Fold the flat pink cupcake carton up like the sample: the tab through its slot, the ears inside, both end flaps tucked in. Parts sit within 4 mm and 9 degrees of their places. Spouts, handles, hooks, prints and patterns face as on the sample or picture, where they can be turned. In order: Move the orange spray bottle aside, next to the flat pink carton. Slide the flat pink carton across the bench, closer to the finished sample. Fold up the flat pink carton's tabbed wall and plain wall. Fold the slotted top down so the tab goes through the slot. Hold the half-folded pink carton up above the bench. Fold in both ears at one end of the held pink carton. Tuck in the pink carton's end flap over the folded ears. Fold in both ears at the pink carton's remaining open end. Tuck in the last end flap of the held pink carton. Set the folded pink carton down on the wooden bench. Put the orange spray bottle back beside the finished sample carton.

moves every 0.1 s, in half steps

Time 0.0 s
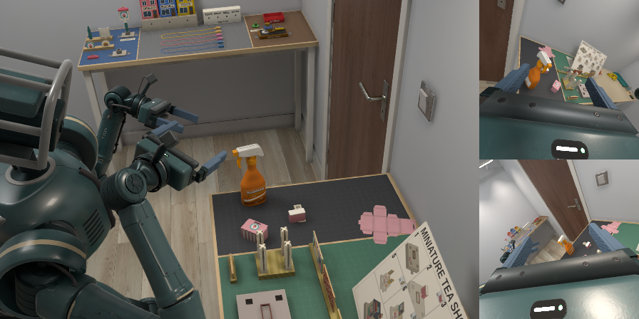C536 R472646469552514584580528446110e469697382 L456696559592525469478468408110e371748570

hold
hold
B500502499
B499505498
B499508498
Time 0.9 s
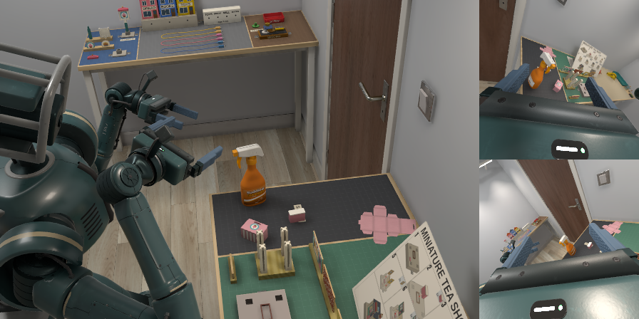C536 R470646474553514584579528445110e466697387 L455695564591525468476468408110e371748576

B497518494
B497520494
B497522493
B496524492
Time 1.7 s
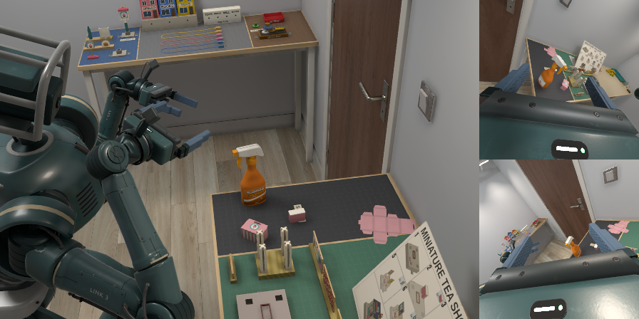C536 R463646491557514581576528441110e455697403 L453696581589525463472468410110e369748596

B495532490
B495533489
B495535488
B495536488
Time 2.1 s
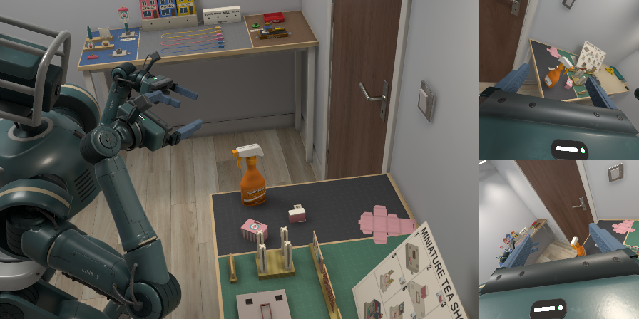C536 R459646502560514579574528439110e448697414 L452696593588525460469468411110e369748610

B495536488
B495537487
B495538487
B495539487
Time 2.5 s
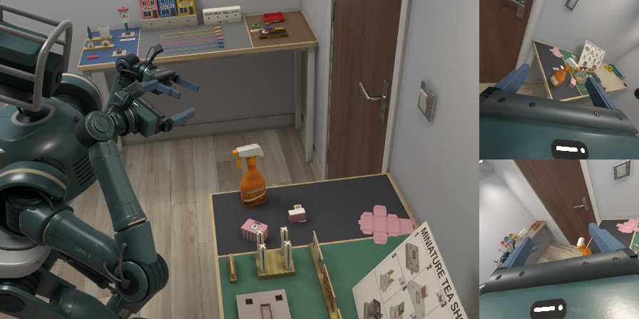C536 R455646515563514576571528436110e441697427 L452696606586525456465468412110e369748627

B494539488
B494539487
B494539487
B495540487
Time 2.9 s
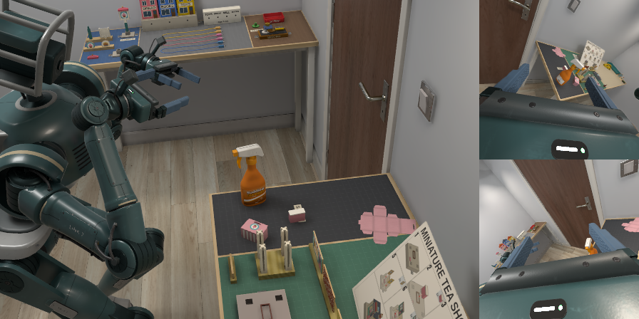C536 R451646528566514574569528433110e433697441 L451696619585525453462467414110e370748643

B495540487
B495539487
B494538487
B494538487
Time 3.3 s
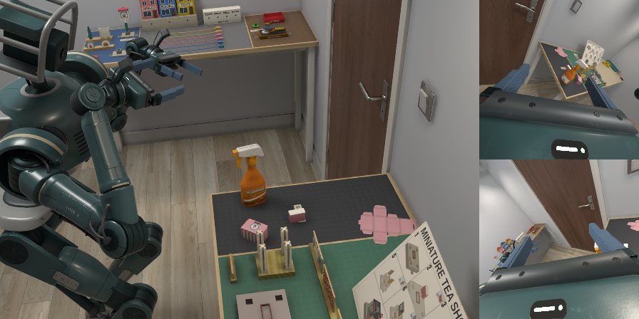C536 R448646542569514571566528430110e427697456 L452696633583525450458468415110e371748660

B495538487
B495537488
B495536488
B495535488
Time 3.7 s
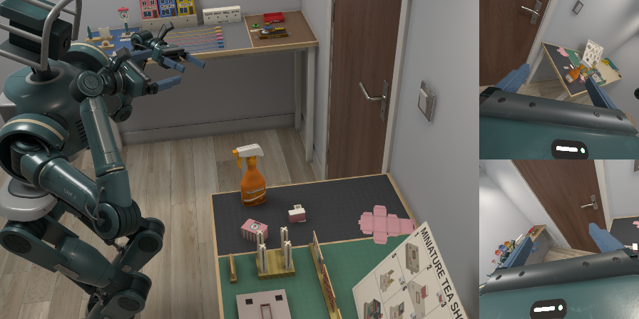C536 R446646555572514568563528428110e421697470 L453695645581525446455468417110e373748676

B495534489
B495532490
B496531490
B496529490
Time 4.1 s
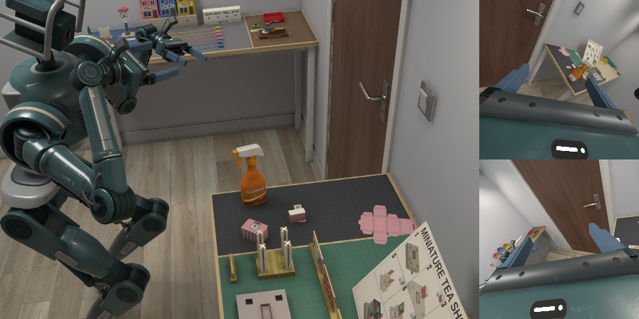C536 R444646566574514566561528426110e416697482 L454696657579525444452467418110e375748690

B496528491
B496526491
B496524492
B497523492
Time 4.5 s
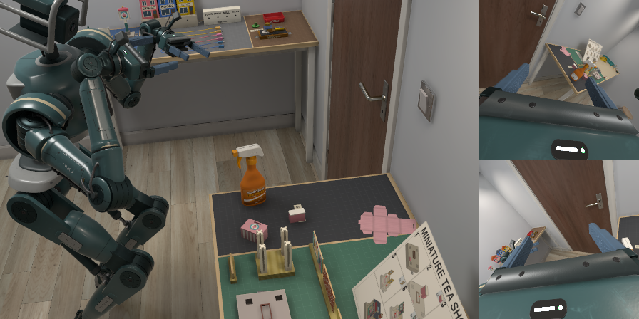C536 R443646575575514564559528424110e413697492 L455696665577525442450468420110e378748701

B497521493
B497519494
B498516495
B498514495
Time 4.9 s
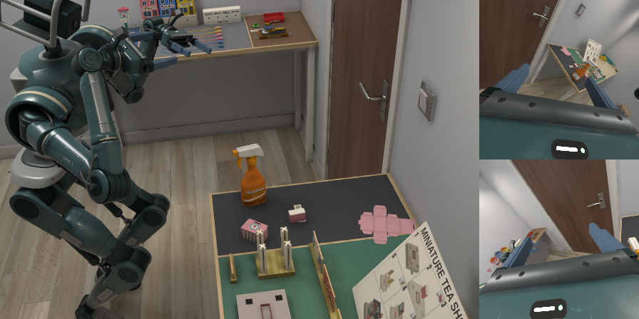C536 R442646582577514563557528423110e410697500 L456696672576525440449467421110e380748709

B498512496
B498510496
B499508497
B499506498
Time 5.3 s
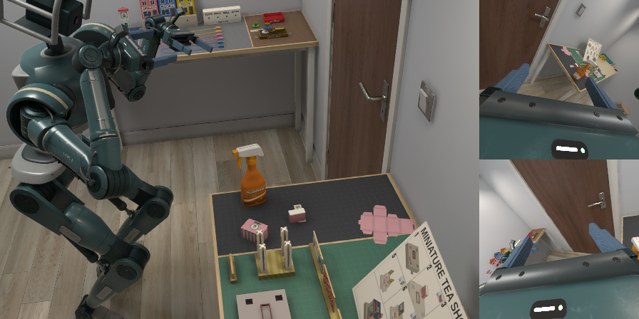C536 R442646585577514562557528423110e409697504 L457696675576525440448468421110e381748714

hold
B500501500
B503503498
B506507496
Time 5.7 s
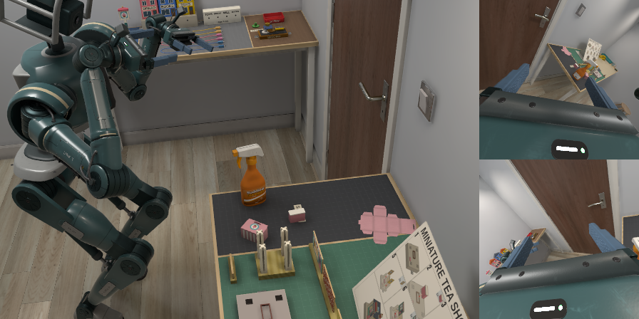C536 R442646585578514561556528422110e409697505 L458695675575525439447468421110e381748715

B509511494
B512514491
B516518489
B519521487
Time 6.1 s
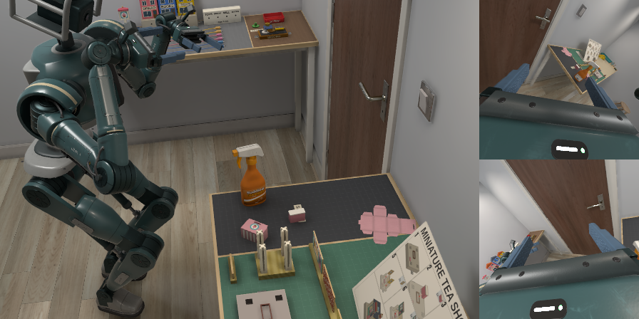C536 R448646589579514559554528421110e412697508 L466695678574525437445468423110e390748719

B522524485
B525527483
B527530481
B529532480
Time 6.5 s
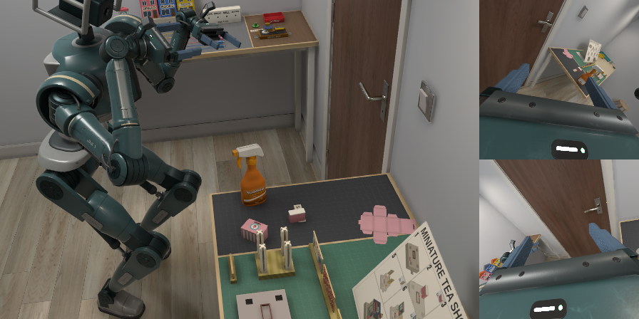C536 R460646594582514555550528418110e419697515 L483696682570525433441467426110e408748727

B531534479
B532535478
B533536478
B533536477
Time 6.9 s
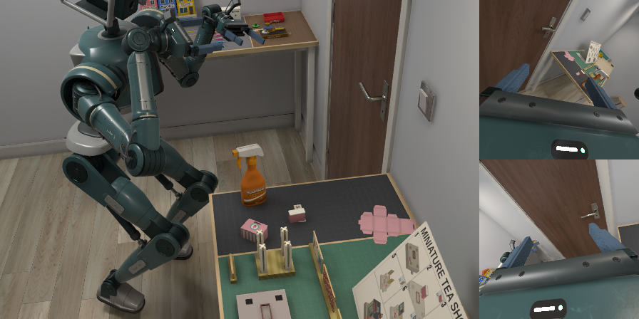C536 R475646600586514549544528415110e429697524 L504695686565525429436468430110e432748736

B533536477
B533537477
B533536478
B533535478
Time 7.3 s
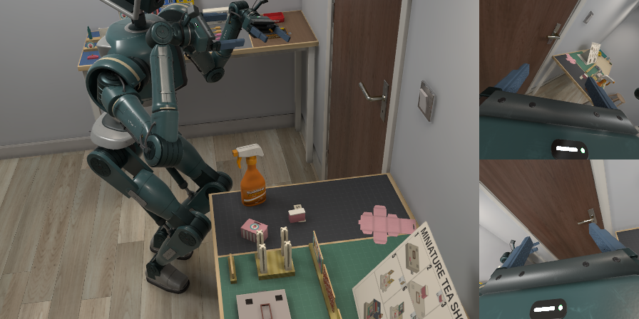C536 R491646604589515543538528412110e439697532 L526696688560525424431467435110e457748743

B531533479
B529532480
B527530481
B524527483
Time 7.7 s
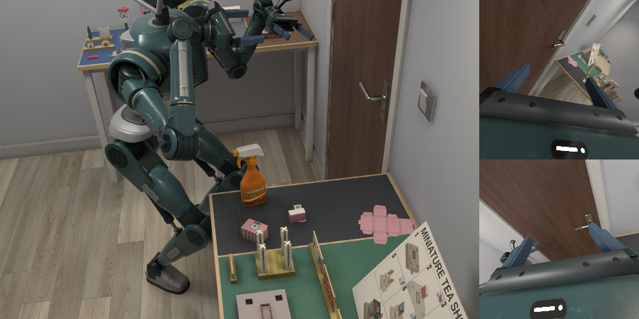C536 R505646607592515537532528410110e449697538 L545696689555525421428467439110e481748748

B522524485
B519521487
B516518489
B513515491
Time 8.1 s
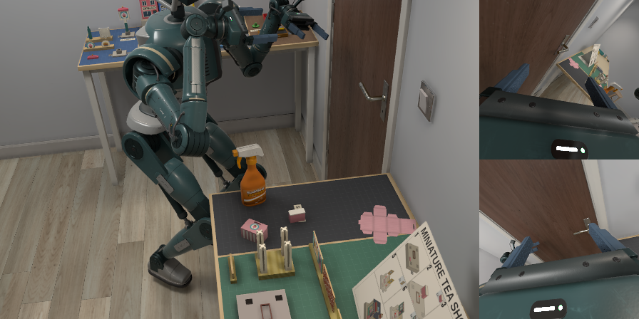C536 R514646609593515534529528408110e456697542 L557696689552525418425467442110e496748750

B510511493
B506507495
B503503498
hold
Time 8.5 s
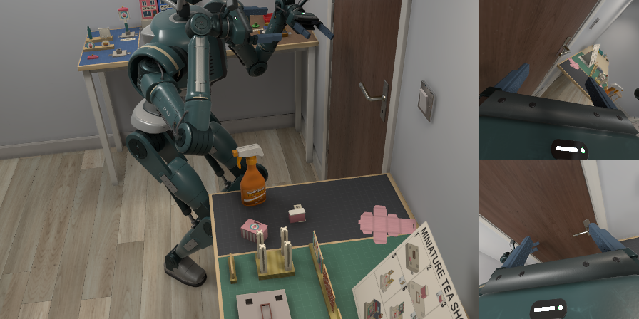C536 R516646609593514533528528408110e459697544 L560696689551525418425467443110e502748751

hold
hold
hold
R497500482495498506460 L513512485501504498470
R492500462490496512460 L527526468504508498500
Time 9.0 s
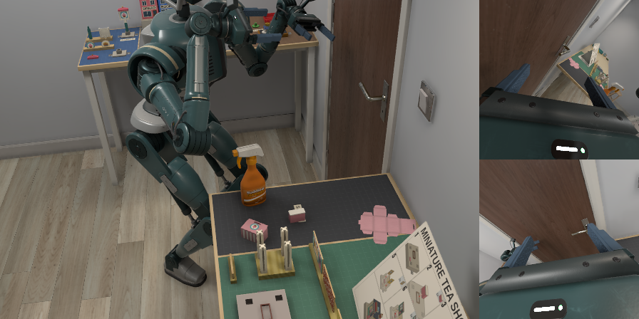C536 R516646606593518533528527408100e458696543 L562697686550525417423468444103e502748751

R488502443486496517460 L537538450505510497500
R480506428482494521465 L541548438507514495500
R473518420479494525500 L537554431508516494500
R470530417479494525500 L529556428508514494500
